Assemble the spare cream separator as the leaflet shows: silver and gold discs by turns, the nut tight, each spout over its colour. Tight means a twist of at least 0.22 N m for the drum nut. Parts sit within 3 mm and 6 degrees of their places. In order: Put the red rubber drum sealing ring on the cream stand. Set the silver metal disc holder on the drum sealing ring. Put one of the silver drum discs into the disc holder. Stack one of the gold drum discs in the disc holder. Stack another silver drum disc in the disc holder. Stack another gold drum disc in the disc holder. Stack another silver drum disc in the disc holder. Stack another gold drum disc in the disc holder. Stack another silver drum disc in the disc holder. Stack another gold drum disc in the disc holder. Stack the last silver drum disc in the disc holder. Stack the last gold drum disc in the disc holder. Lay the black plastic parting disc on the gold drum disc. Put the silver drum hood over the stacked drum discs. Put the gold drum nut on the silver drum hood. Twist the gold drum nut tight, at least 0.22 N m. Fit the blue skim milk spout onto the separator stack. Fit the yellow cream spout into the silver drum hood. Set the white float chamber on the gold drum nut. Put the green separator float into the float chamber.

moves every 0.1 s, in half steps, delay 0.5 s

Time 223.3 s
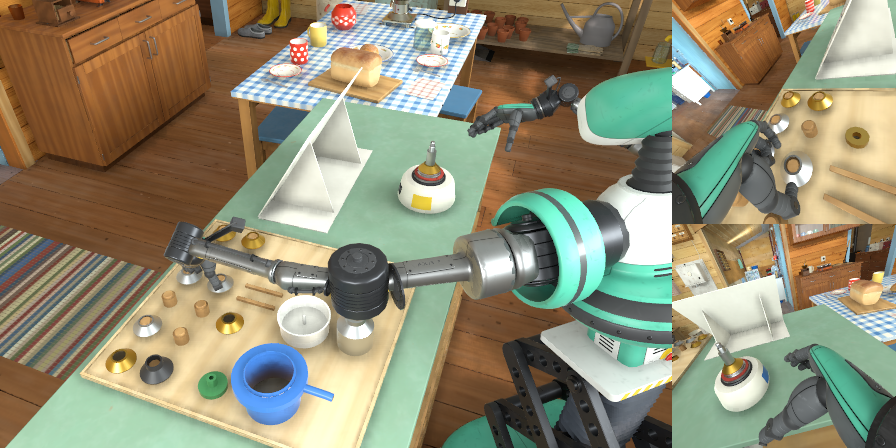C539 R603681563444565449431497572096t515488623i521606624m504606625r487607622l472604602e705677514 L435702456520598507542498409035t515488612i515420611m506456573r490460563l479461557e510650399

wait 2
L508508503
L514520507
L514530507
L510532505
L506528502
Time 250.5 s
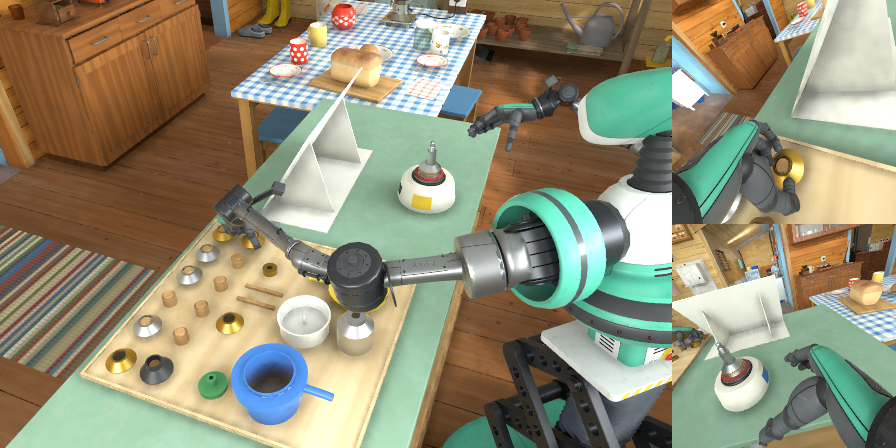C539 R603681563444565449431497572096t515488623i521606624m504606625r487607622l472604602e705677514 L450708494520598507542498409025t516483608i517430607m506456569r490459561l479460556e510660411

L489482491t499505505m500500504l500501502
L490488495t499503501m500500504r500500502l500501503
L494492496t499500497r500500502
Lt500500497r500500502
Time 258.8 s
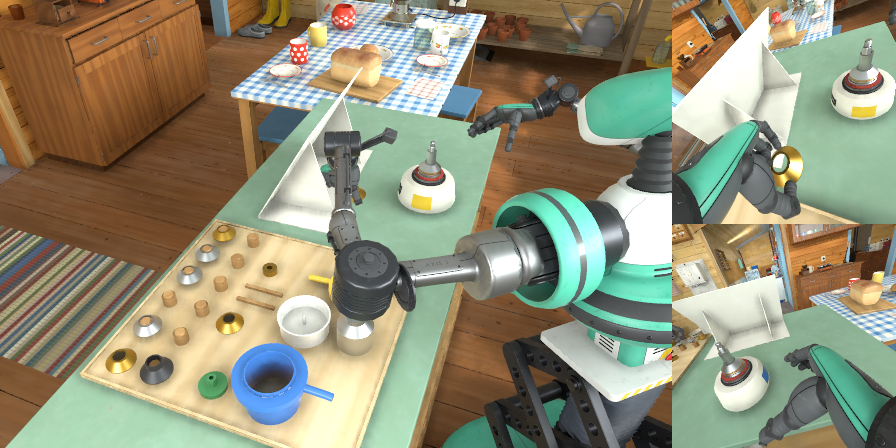C539 R603681563444565449431497572096t515488623i521606624m504606625r487607622l472604602e705677514 L513678499521598498526493404032t516486609i517423607m506455564r489457557l478459551e511645393

L581480575
L579482577500504500500
L579482579500504500500
L575484577500504500500
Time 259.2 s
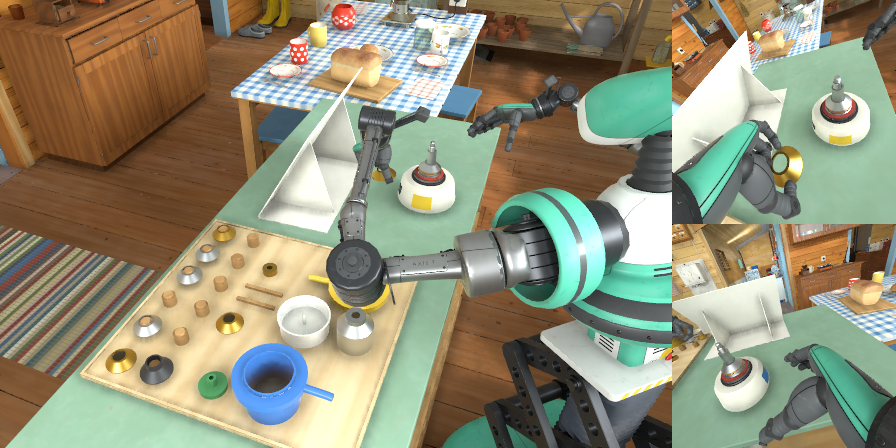C539 R602681563444565449431497572096t515488623i521606624m504606625r487607622l472604602e705677514 L529674511521598497523492403032t516486609i517423607m506455564r489457557l478459551e510660415

L562494566494504498500
L547510551484502497500
L526528530476500496500
L509540511470500496500
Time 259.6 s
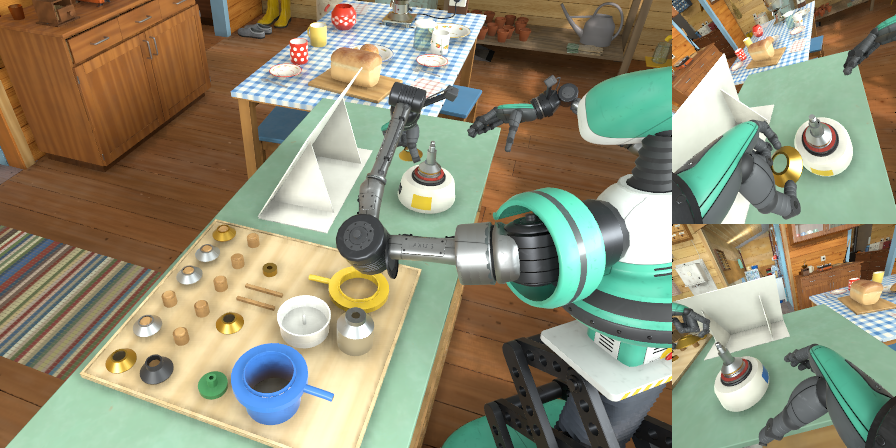C539 R602681563444565449431497572096t515488623i521606624m504606625r487607622l472604602e705677514 L548670529521598495519491402032t516486609i517423607m506455564r489457557l478459551e516664439

L498540502470500494500
L498532500476500496500
L500520500484500497500
L502512500492500499500
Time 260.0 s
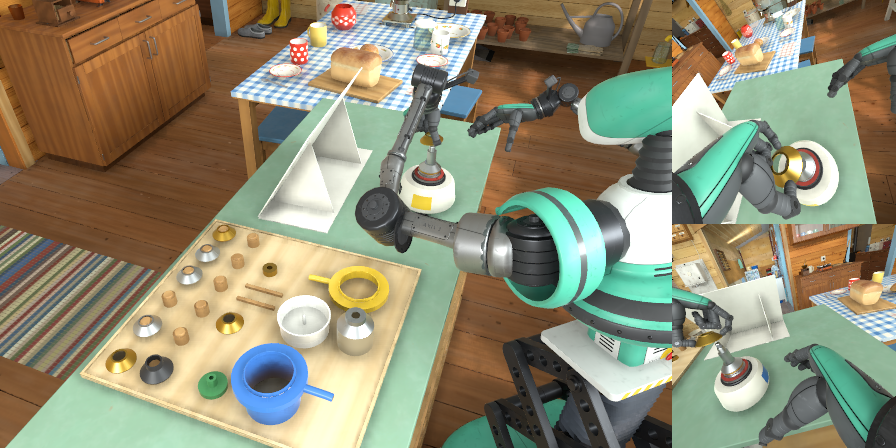C539 R603681563444565449431497572096t515488623i521606624m504606625r487607622l472604602e705677514 L560668541521597490516486402032t516486609i517423607m506455564r489457557l478459551e526661456

hold
hold
L498500498500500500500
hold
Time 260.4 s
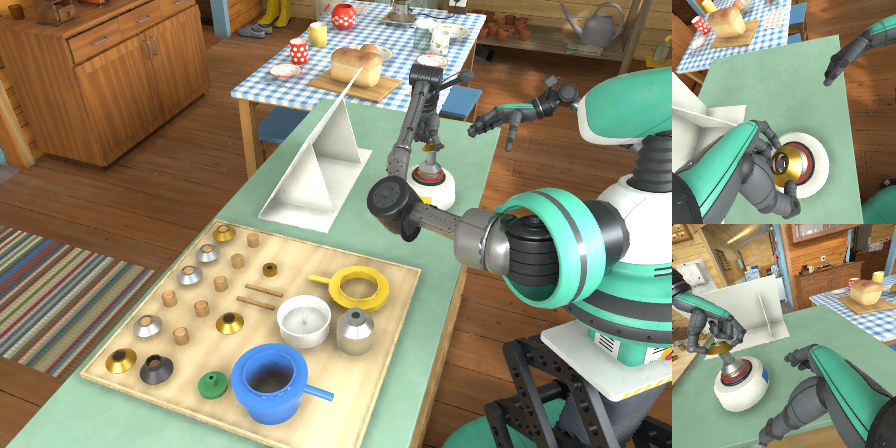C539 R602681563444565449431497572096t515488623i521606624m504606625r487607622l472604602e705677514 L562675543525592470516466407032t516486609i517423607m506455564r489457557l478459551e531660463

hold
hold
L502498500500500504500
L502500500499500508500
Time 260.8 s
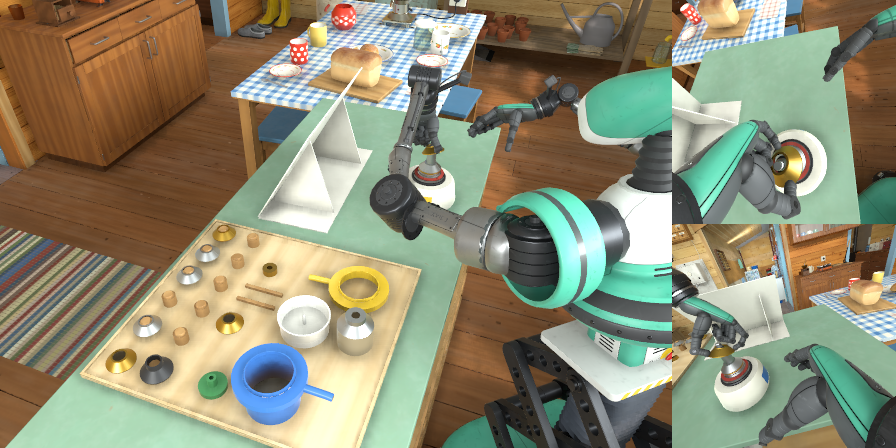C539 R603681563444565449431497572096t515488623i521606624m504606625r487607622l472604602e705677514 L563678543525590465515461409032t516486609i517423607m506455564r489457557l478459551e532660464

L502500500499502512500
L500502500499502514500
L500500500501502512500
L500500500501502508500
hold
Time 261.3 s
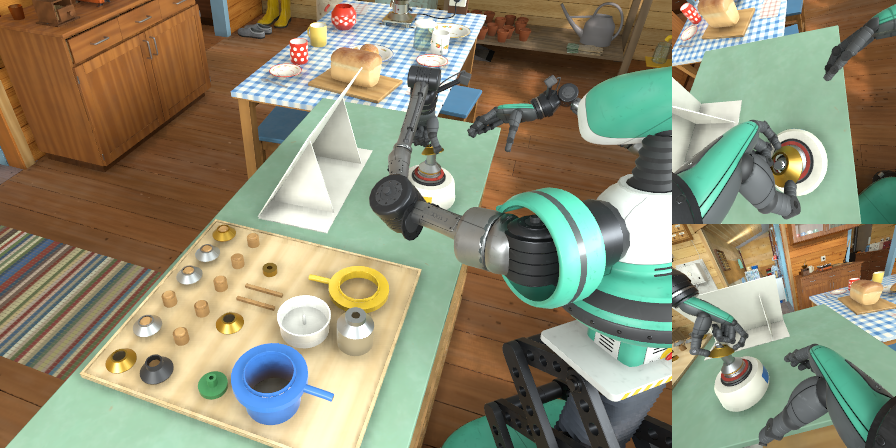C539 R603681563444565449431497572096t515488623i521606624m504606625r487607622l472604602e705677514 L562678543525590465516461409032t516486609i516423607m506455564r489457557l478459551e532660464

L500500500500502504500t499486497i502514494m500500499r500499499
L500504500t501492496i500503501
L500504500t501505500i498491505m500501508r500502506l501502506
L500506498t501507500i498491504e496496498
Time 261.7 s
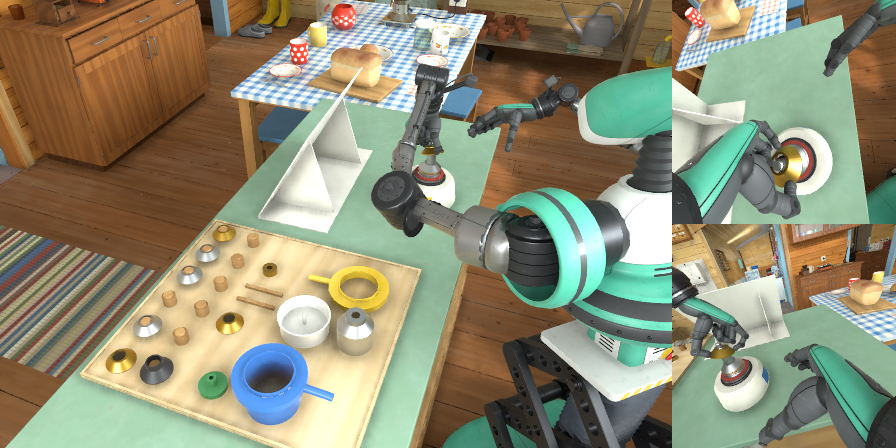C539 R603681563444565449431497572096t515488623i521606624m504606625r487607622l472604602e705677514 L562678543517592464518461409032t516486609i516423607m506455564r489457557l478459551e533659465

L500506500t501508501i499492503m500500507
L500506500t500503500m500500505r500500502
L500506498r500500502l500500502
L502504496504500502500t500499500
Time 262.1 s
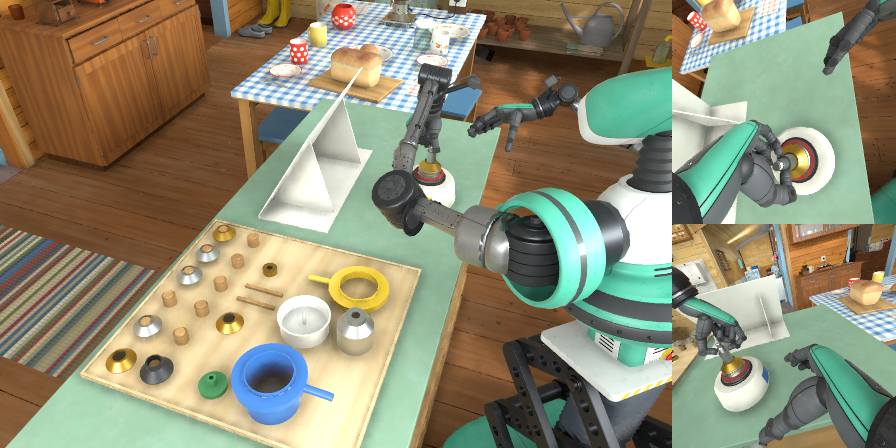C539 R603681563444565449431497572096t515488623i521606624m504606625r487607622l472604602e705677514 L562678543513592464518462409011t515473606i519437602m506455563r490457556l478459551e533659465

L502502496508500501500r500500502
L502502496514500503500l501500501
L500504496520500503500i500501500
L502504496524500504500r500501501
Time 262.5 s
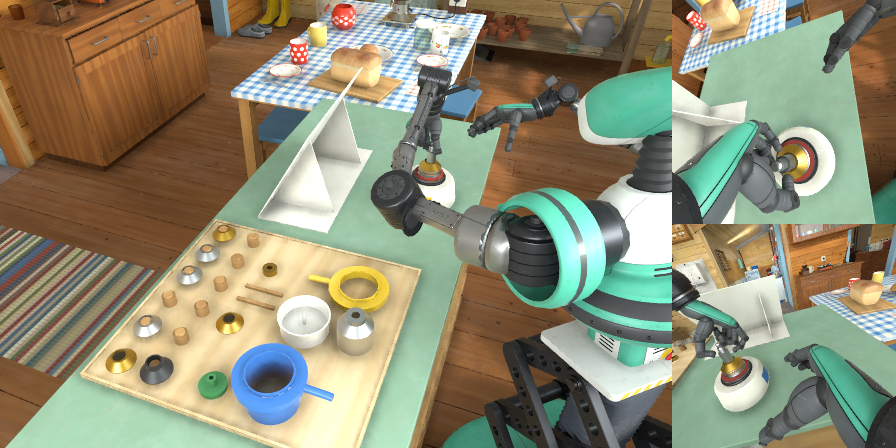C539 R603681563444565449431497572096t515488623i521606624m504606625r487607622l472604602e705677514 L562680543513592464518462409023t517479606i517428607m506456571r490459563l479461557e533659464

L502504496524500504500
L504504498522500503500
L504506498520500503500m499502500
L504508498516500503500
